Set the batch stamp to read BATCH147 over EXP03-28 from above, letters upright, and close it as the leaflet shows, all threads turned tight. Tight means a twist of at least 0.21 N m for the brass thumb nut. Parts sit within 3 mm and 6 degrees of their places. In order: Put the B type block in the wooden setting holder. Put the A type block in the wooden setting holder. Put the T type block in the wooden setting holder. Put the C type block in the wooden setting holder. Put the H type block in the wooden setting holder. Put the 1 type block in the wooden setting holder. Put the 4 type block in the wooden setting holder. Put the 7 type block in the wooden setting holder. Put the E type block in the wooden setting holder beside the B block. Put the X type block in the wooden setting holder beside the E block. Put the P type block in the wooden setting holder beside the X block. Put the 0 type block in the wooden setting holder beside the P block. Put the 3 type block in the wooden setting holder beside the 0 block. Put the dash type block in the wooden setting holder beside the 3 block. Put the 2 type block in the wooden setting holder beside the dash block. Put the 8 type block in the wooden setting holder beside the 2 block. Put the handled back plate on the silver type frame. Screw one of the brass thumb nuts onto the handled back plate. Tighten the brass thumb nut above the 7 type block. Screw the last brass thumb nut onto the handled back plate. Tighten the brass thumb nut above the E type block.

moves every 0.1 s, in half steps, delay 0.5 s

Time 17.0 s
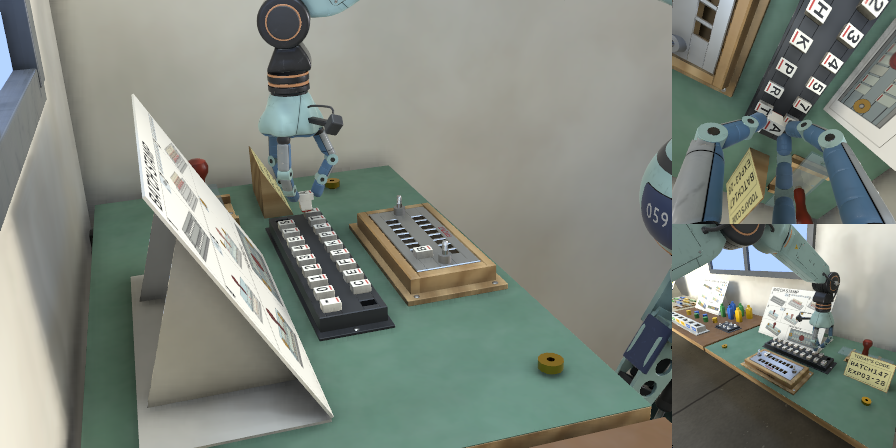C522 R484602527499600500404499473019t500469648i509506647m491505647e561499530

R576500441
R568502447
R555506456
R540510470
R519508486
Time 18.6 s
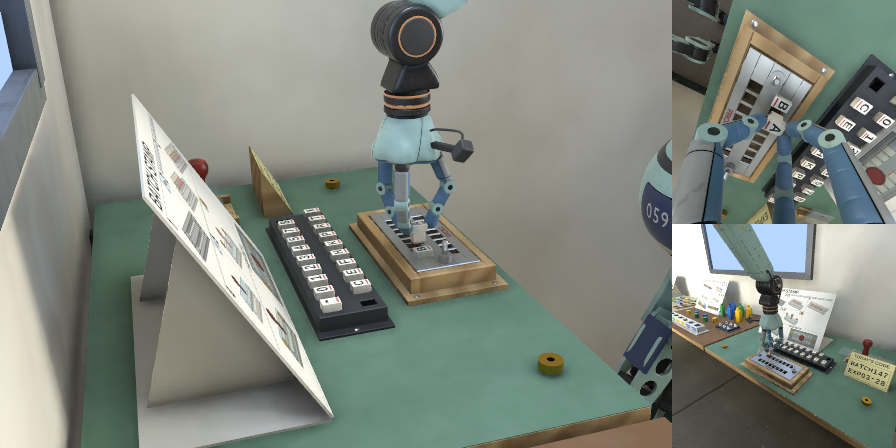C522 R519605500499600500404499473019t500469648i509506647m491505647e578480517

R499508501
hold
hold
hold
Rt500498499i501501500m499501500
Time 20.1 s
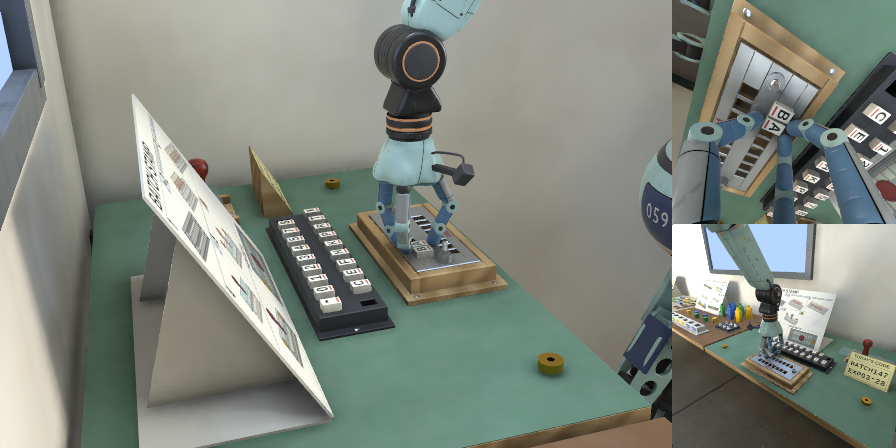C522 R519611500498600500404498473025t500464647i511506647m490506647e576483516

hold
R500498500
R500488500
R499476501
R488468511
R474466525
R454476544
R437490559
R430498565
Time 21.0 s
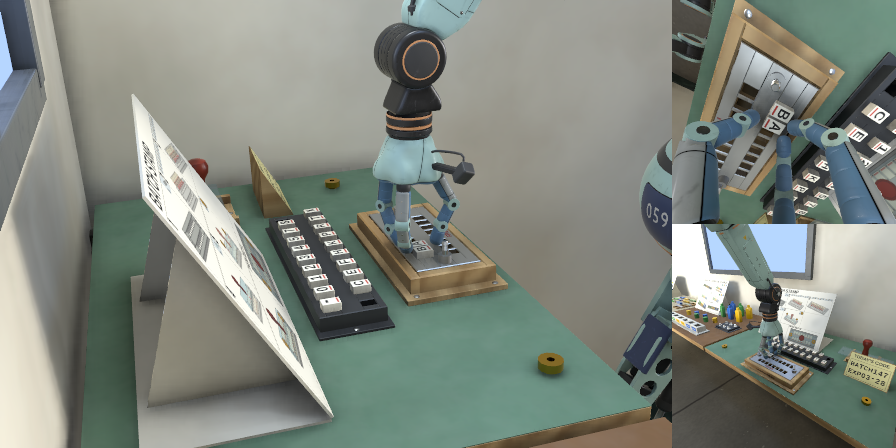C522 R519610500498600500404498473028t500461647i511507647m488507647e576483516

R427500568500500497500
R425500569
R427502568
R431506564
R437514559500500500500
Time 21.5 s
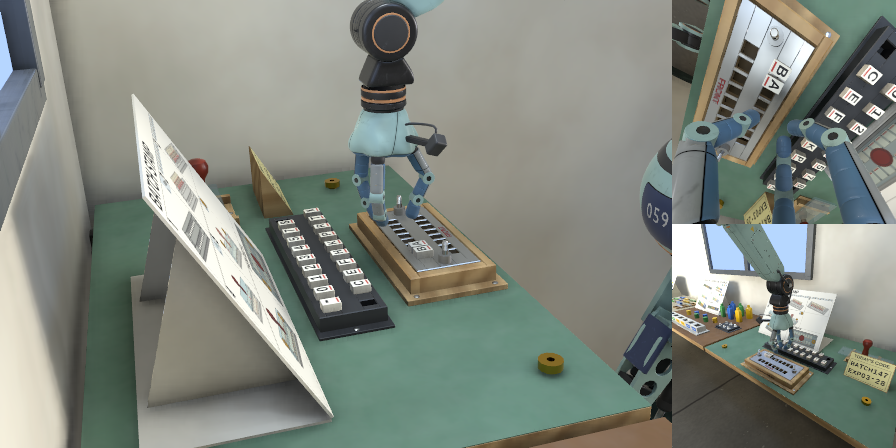C522 R507603511498600500404498473028t500461647i511507647m488507647e572485523

R458528537
R476538521
R491536508
R499530501
R500520500
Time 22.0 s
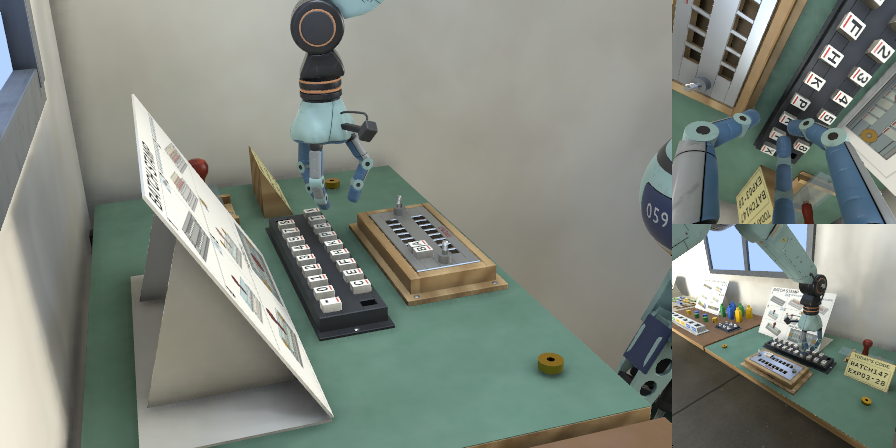C522 R489604527500600500404500473028t500461647i511507647m488507647e563495530

R500512500
R500504500
hold
hold
Rt500502501i499499500m502499500
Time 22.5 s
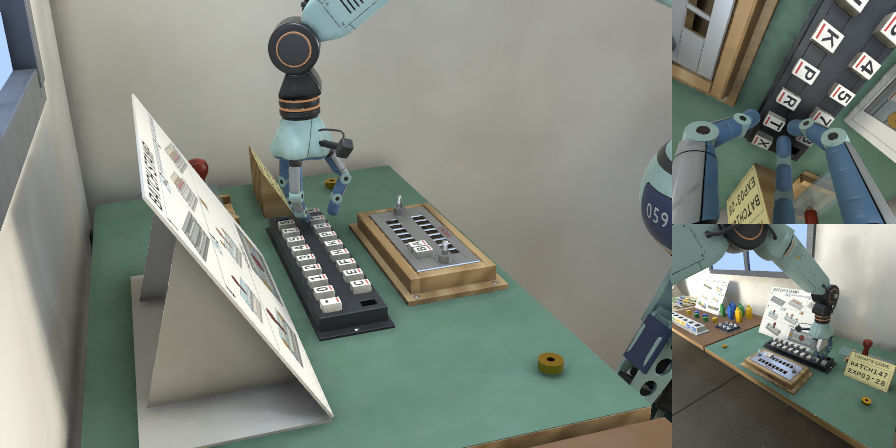C522 R483613533500600500404500473028t500461647i511507647m488507647e557506533

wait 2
Rt500503500i498499500m502499500
Rt500504500
hold
Rt500504500
Rt500504500
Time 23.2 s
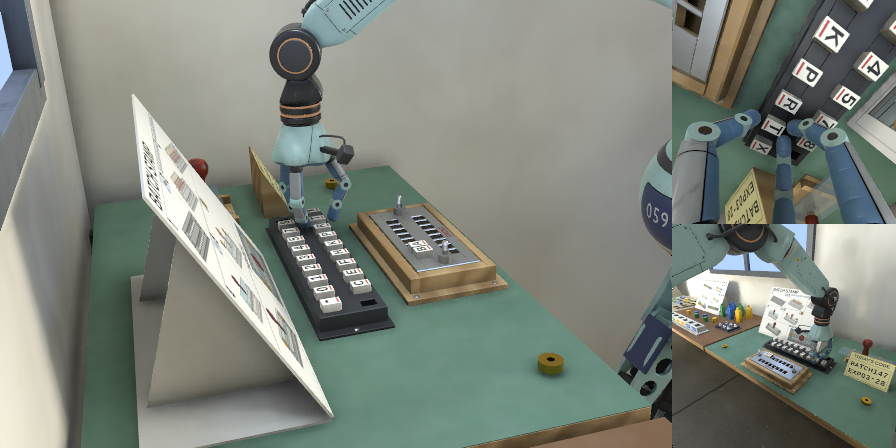C522 R483614533500600500404500473026t500462648i511506647m489506647e557506533

Rt500504499
Rt500505499
Rt500505499i499499499
Rt500505499i498498499
Ri498497499
R500492500t500505499m500498500
R500484500i499496499
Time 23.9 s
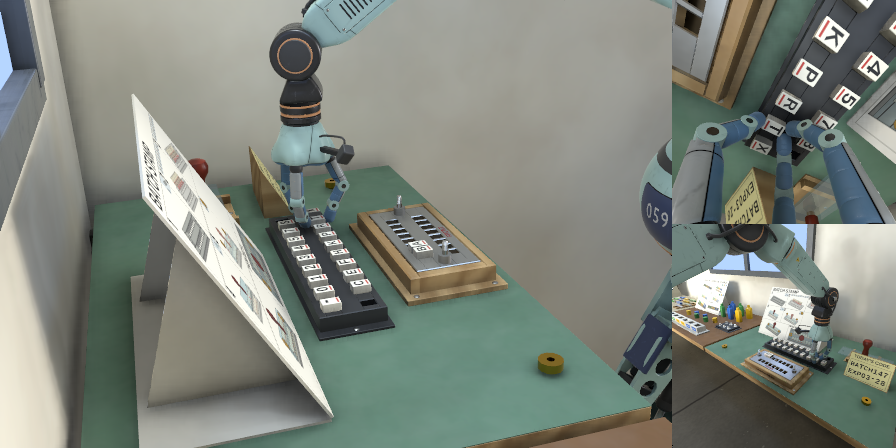C522 R483614533500600500404500473020t500468648i509506647m491506647e557506533

R500474500
R501468499
R515460487
R533458474
R554470455
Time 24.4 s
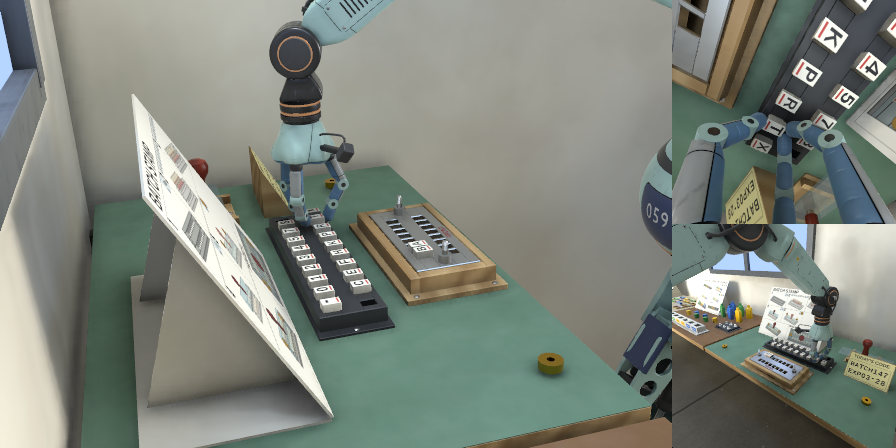C522 R483613533500600500404500473019t500469648i509506647m491506648e558505533

R573486438
R583494431
R585498430
R580500434
R576502438
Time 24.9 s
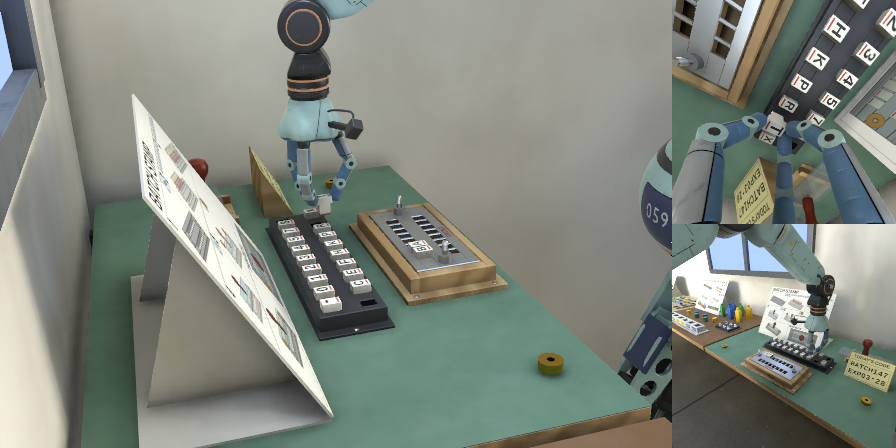C522 R488603529499600500404499473019t500469648i509506647m491506648e562497531

R561506448
R542512463
R521508481
hold
hold
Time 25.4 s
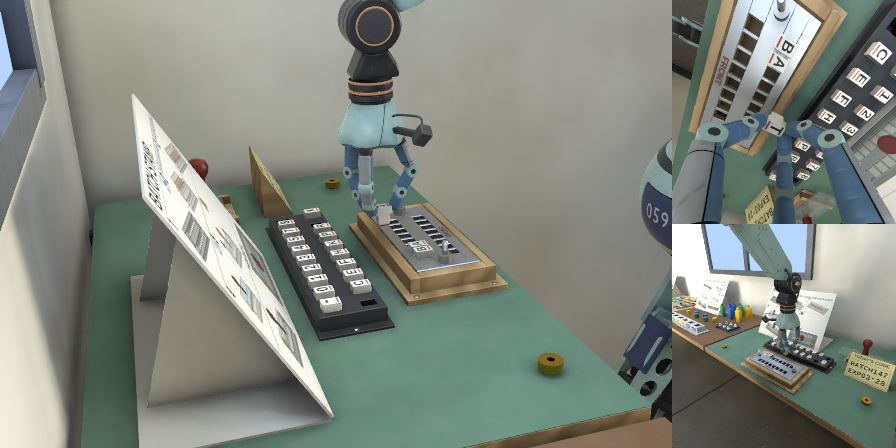C522 R512602509499600500404499473019t500469648i509506647m491506648e576481521

hold
R500512503
R500524503
R500526500
R500520500
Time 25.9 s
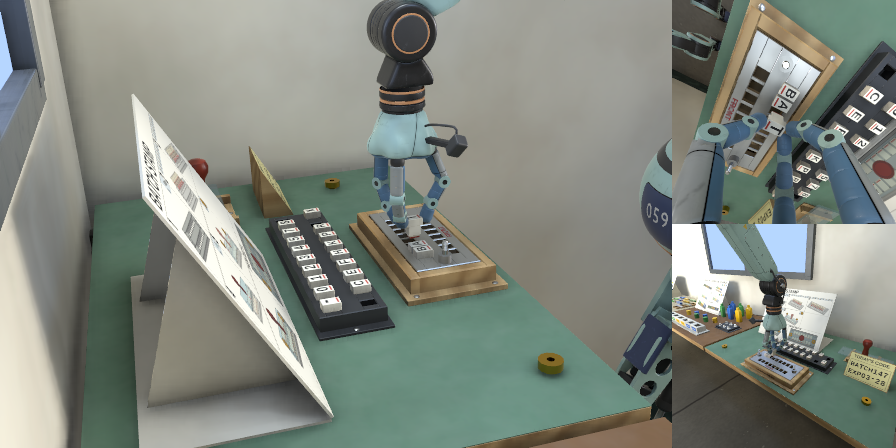C522 R518604504500600500404500473019t500469648i509506647m491506648e578480519

R500518500
R500518500
R500514500
R500508500
hold
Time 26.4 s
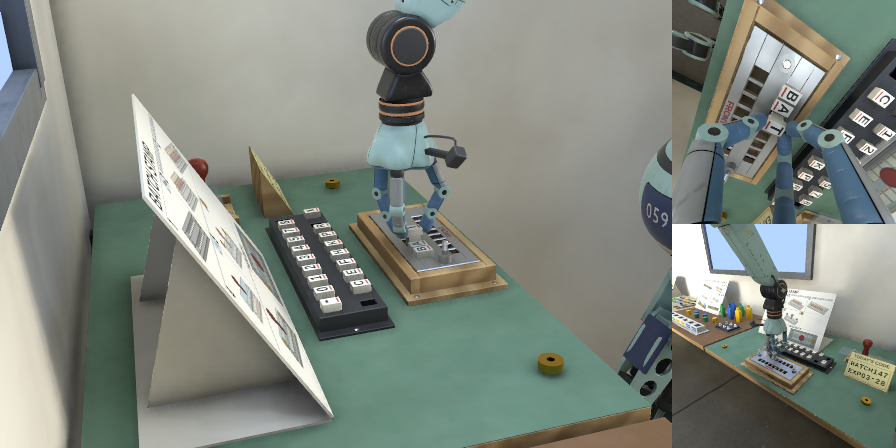C522 R518608504500600500404500473019t500469648i509506647m491506648e576482519

hold
hold
Rt500498499i501501500m501500500
Rm501500500
Rm500499500
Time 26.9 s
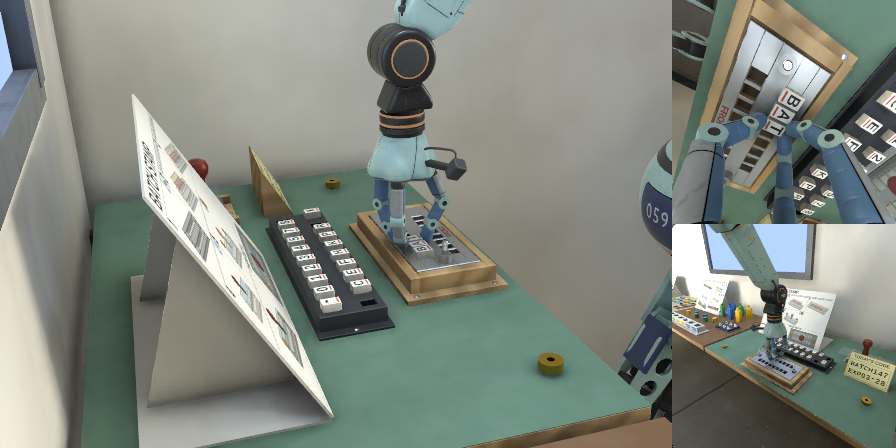C522 R518612504500600500404500473019t500469648i509506647m491506648e574484518

Rt500497500i502500500m499499500
Rt500496500i501500500
Rt500496501
Rt500496501
Rt500496500
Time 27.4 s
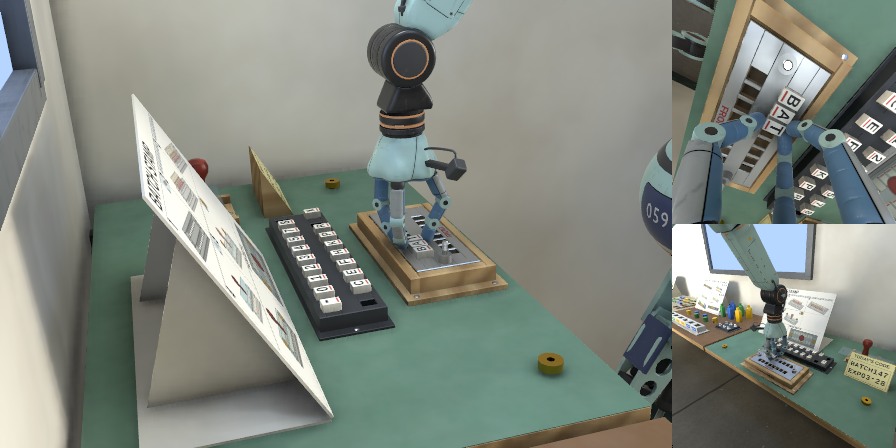C522 R518612504500600500404500473021t500467647i510506647m491506648e574484518

Rt500497500
Rt500497500
Rt500498500
hold
R500498500
R500488500
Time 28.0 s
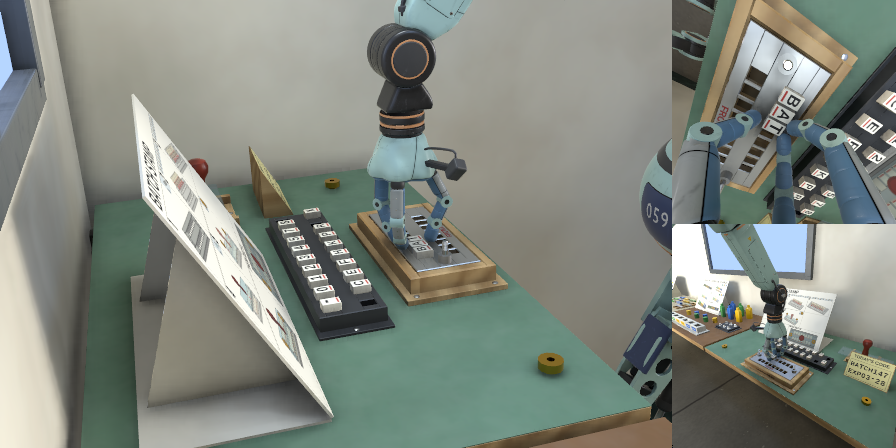C522 R518612504500600500404500473025t500461648i510506647m490505648e574484518

R499476499m500501500
R492468488t500501500m499501500
R482466473t500502499i501500500
R469476453
R456488435i501501500m499501500
R448496423m499501500
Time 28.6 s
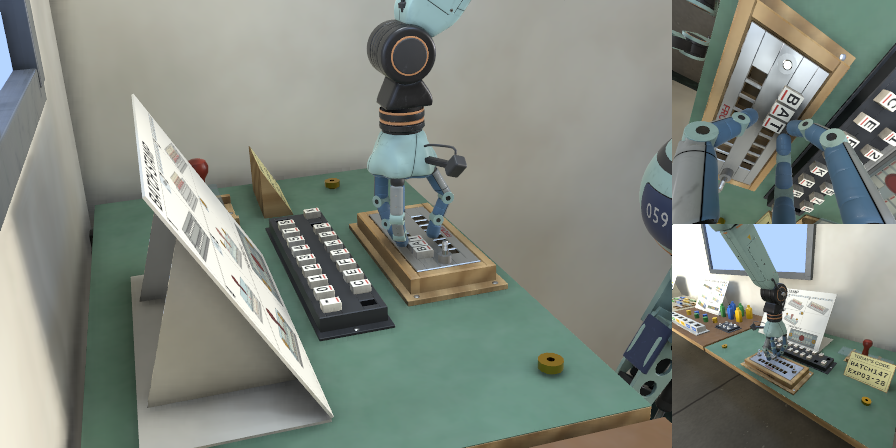C522 R518610504500600500404500473027t500458648i510506647m490505648e575483518

R446502422m499501500
R452508428m498501500
R458516435
R470528454
R484536476
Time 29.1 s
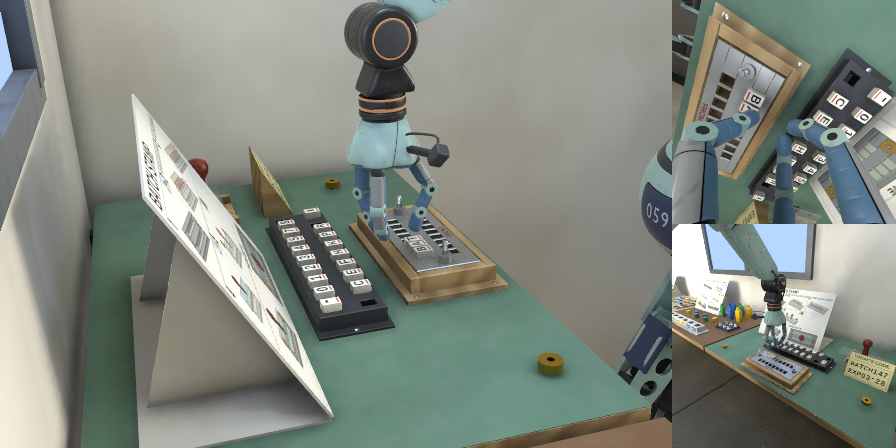C522 R510603492500600500404500473028t500460647i511507647m489506648e575485514

R493534493
R499528499m500500499
R500520500
R500512500
Rm501499500
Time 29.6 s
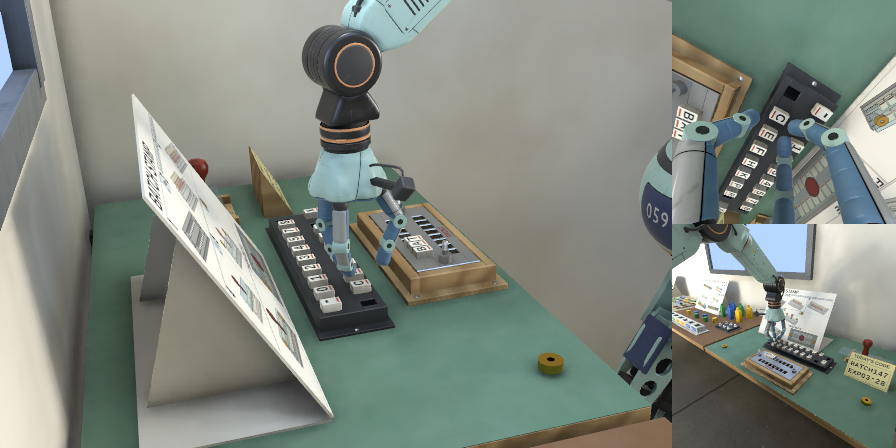C522 R499609476500600500404500473029t500460647i512507647m487508648e566501504

Rm501499500
hold
hold
Rt500501501i499499500m501499500
hold
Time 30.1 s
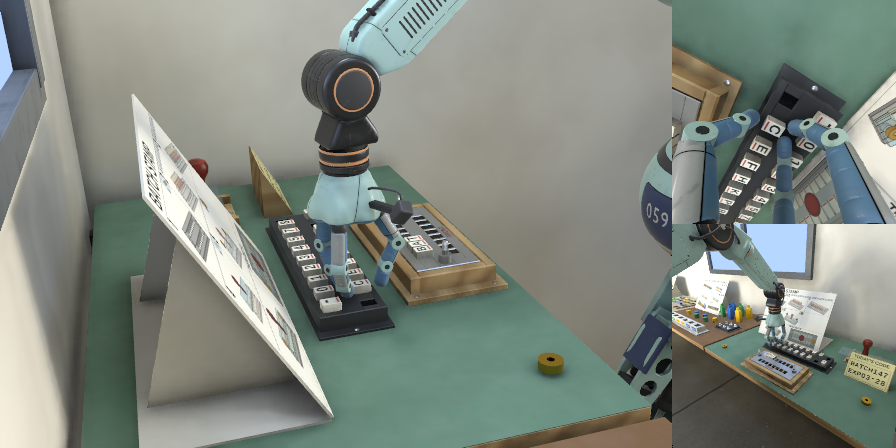C522 R498614475500600500404500473029t500460647i512507647m488508647e565503504

Rt500502501m501499500
Rt500503500i498499500m502499500
Rt500503500i498499500
Rt500503500m502499500
Rt500503500
Rt500503500
Rt500503500
Rt500503500
Rt500504499i500499499
Rt500505499
R500498500
R500492500i499498499m499499499
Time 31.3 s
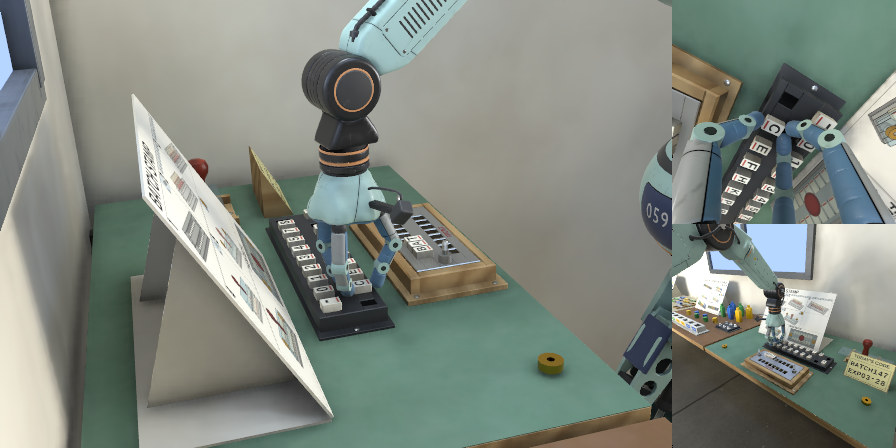C522 R498614475500600500404500473020t500467648i509506647m491505647e565503504

R500484500t500504499
R500476500i500497500m499498499
R501468501m500497500
R508462515
R517460531
R528470553
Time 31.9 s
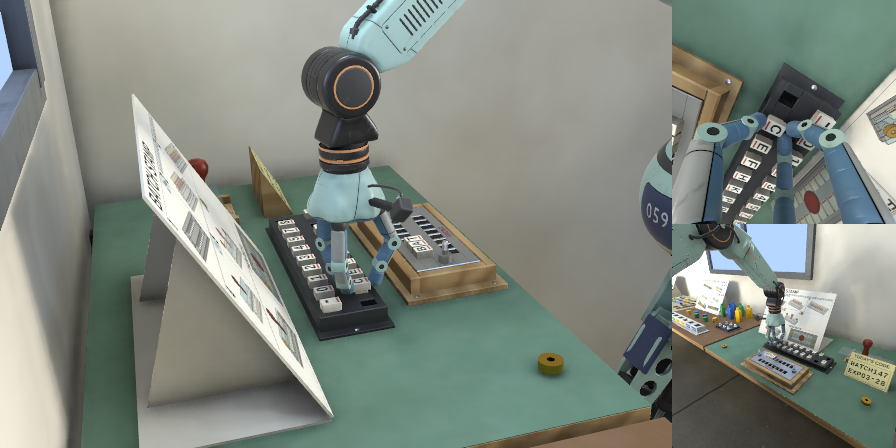C522 R498613476500600500404500473019t500469647i509506647m491506647e565503504

R538484570
R545494580
R545500580
R544502579
R540502572
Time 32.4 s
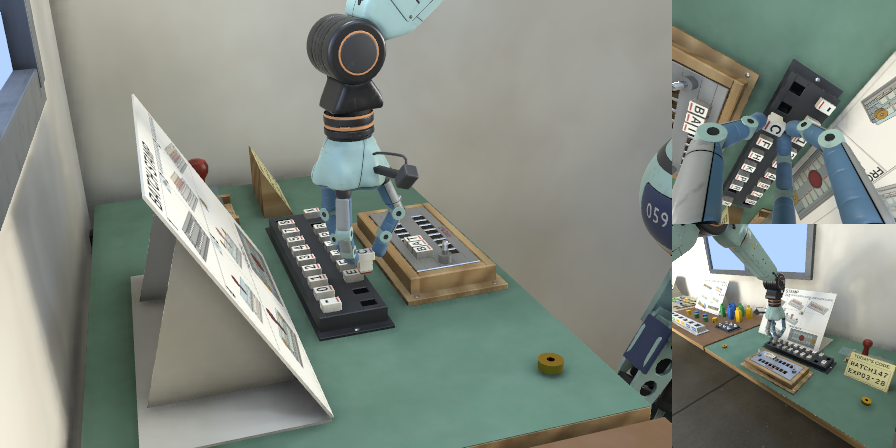C522 R501603480499600500404499473019t500469647i509506647m491506647e569496507

R531506556
R522510540
R510508520
hold
hold
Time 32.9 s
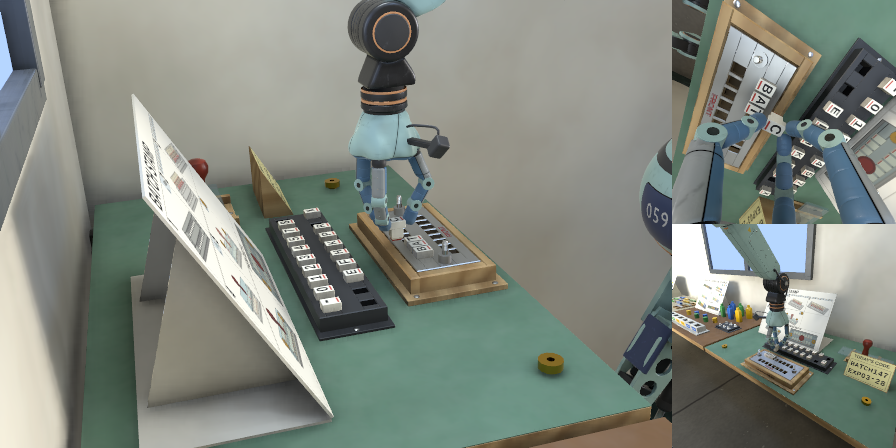C522 R513603501499600499404499473019t500469647i509505647m491506647e576483517

R500500500
R500502500
R500512500
R500522500
R500524500
R500520500
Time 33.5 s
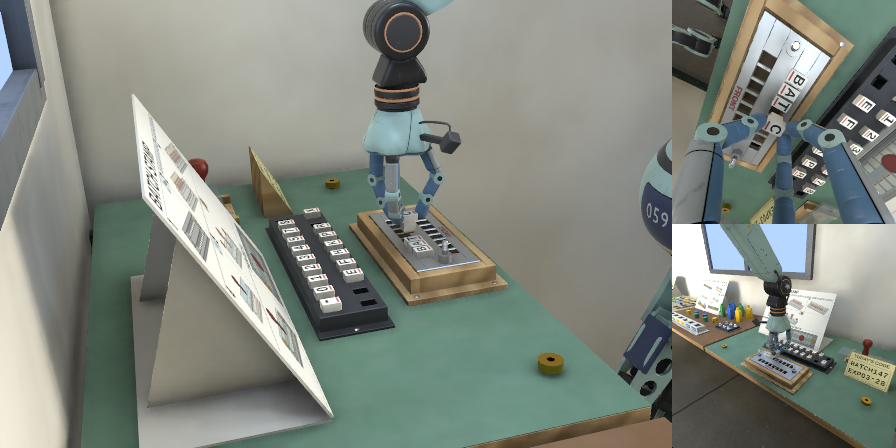C522 R517604509500600500404500473019t500469647i509505647m491506647e577480521

R500518500
R500516500500502503500
R500514500
R500510500500500500500
hold
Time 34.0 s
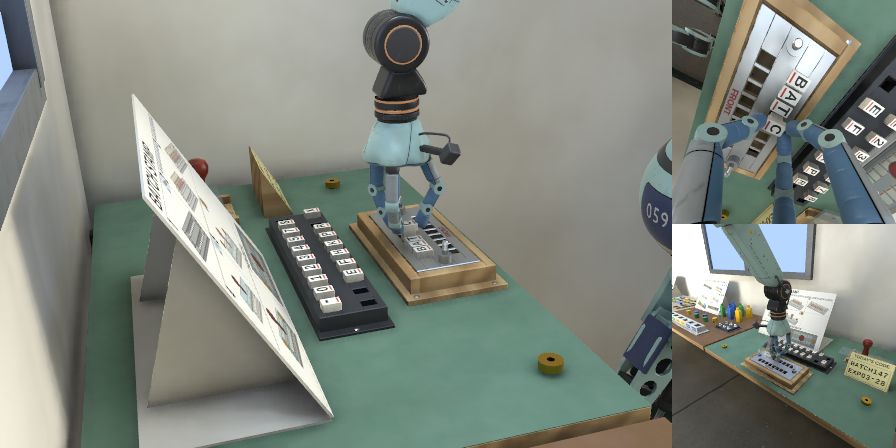C522 R517608509500600500404500473019t500469647i509505647m491506647e575482521

hold
Rt500497500i501501500m499501500
hold
hold
Rt500498500i502501500m498501500
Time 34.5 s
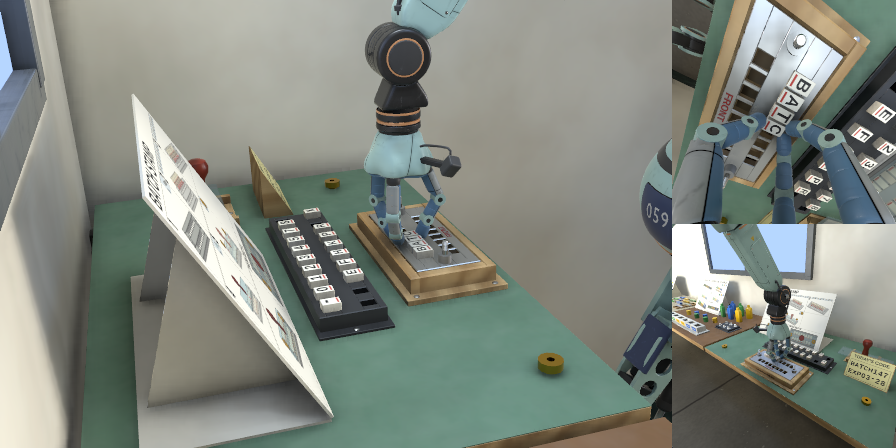C522 R517612509499600500403499474019t500469647i509505647m491505647e574484520

Rt500498500
Rt500498499
hold
Rt500498500
Rt500497500
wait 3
R500488500
R497474500
R486466496
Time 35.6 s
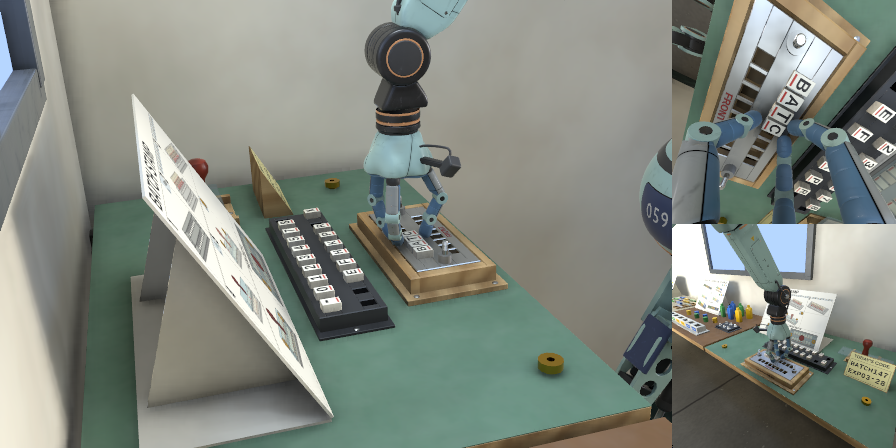C522 R517612509499600500403499474027t500462647i511507647m489507647e574484520

R469464490
R442474480
R421488471
R414504470
R419514473
R444528480500500500500
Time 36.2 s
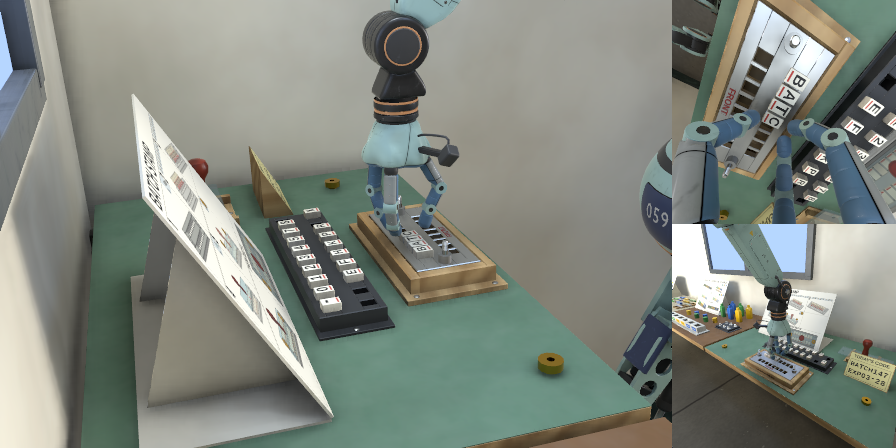C522 R515606508499600500403499474028t500461647i511507647m488507647e575482520

R471538488
R488536495
R497530500
R500520500
R499510501
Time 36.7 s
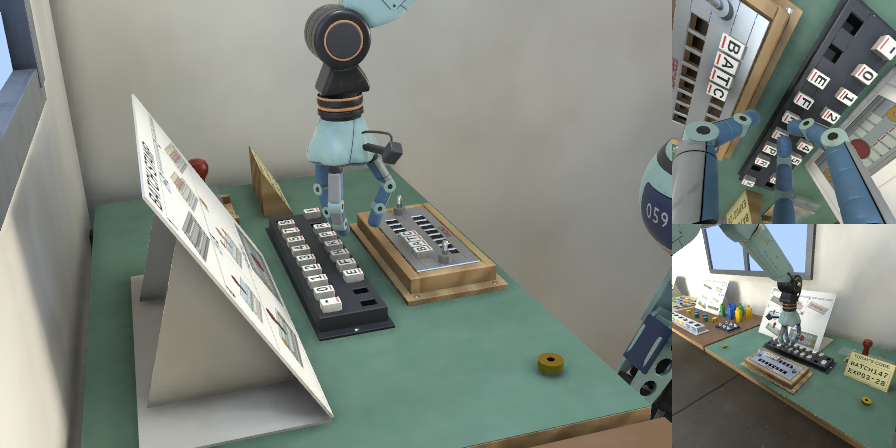C522 R496605502500600500403500474028t500461647i511507647m488507647e566494517

R500504500
hold
hold
hold
Rt500502501i499499500m501499500
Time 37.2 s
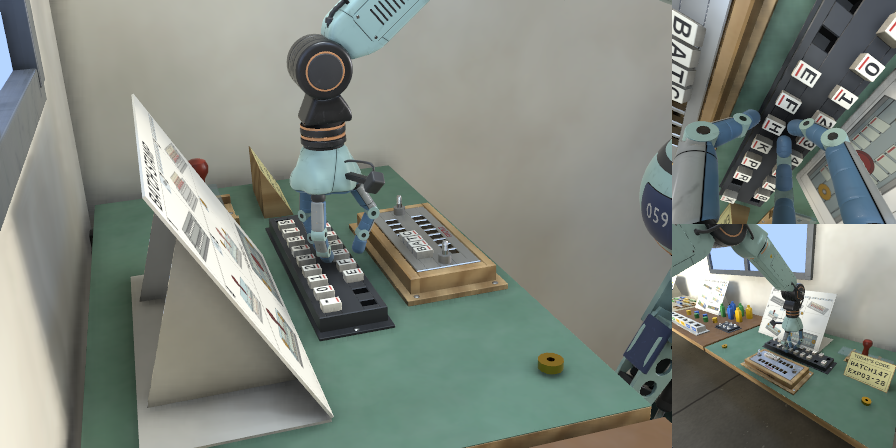C522 R492613500500600500403500474028t500461647i511507647m488507647e562502516

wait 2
Rt500503500i498499500m502499500
Rt500504500
hold
Rt500504500
Rt500504499
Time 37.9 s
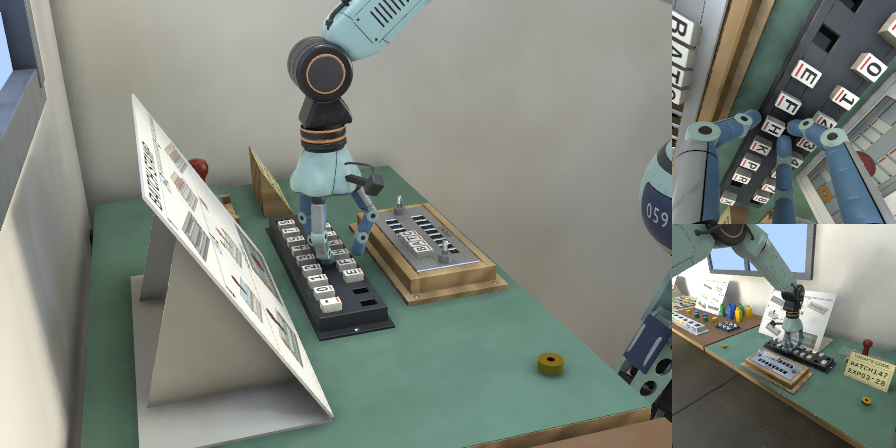C522 R492614500500600500403500474026t500462648i511506647m489506647e562502516

Rt500504499
Rt500505499i499499499m501499499
Rm501498499
Ri499498499
Rt500504499i498497499m502497499
R500492500
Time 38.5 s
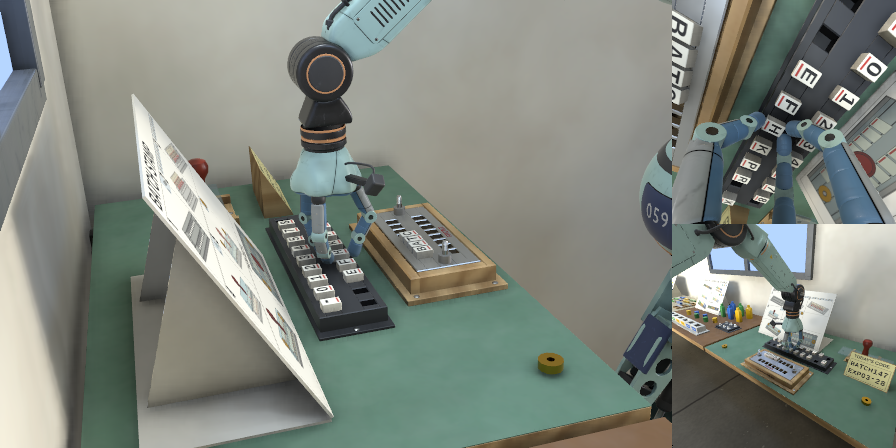C522 R492614500500600500403500474020t500468647i509506647m491506647e562502516

R500484500
R501474501i499497499m501497499
R503468503
R512462508
R526460514
